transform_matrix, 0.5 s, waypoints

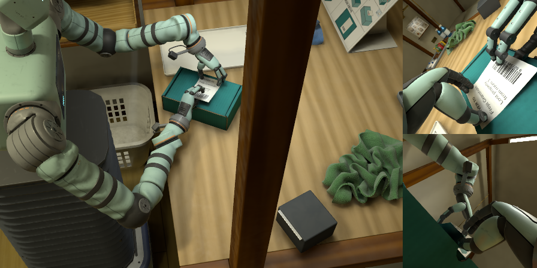R 463 106 896, 61 67 -42, 23 35 91, 17, tips 12 23 104, 17 52 105, 3 53 105. L 514 176 883, 2 -1 -100, -82 58 -2, 49, tips 12 -8 105, 18 -70 106, 4 -70 105. Base. Camera 309 -953 2082, 9 60 -79, 99 -17 -1
right matrix: -0.754 0.234 0.613 0.463 0.654 0.353 0.669 0.106 -0.060 0.906 -0.419 0.896; gripper: 0.017; thumb: 0.012 0.023 0.104; index: 0.017 0.052 0.105; middle: 0.003 0.053 0.105
left matrix: -0.577 -0.817 0.017 0.514 -0.817 0.577 -0.010 0.176 -0.002 -0.020 -1.000 0.883; gripper: 0.049; thumb: 0.012 -0.008 0.105; index: 0.018 -0.070 0.106; middle: 0.004 -0.070 0.105
base: 0.000 0.000 0.000

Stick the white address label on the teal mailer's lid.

right matrix: -0.755 0.235 0.613 0.454 0.654 0.354 0.669 0.093 -0.060 0.905 -0.421 0.896; gripper: 0.016; thumb: 0.014 0.024 0.104; middle: 0.002 0.052 0.105
left matrix: -0.576 -0.817 0.027 0.514 -0.817 0.576 -0.019 0.177 0.000 -0.033 -0.999 0.875; gripper: 0.042; thumb: 0.013 -0.016 0.104; index: 0.018 -0.065 0.105; middle: 0.004 -0.068 0.105
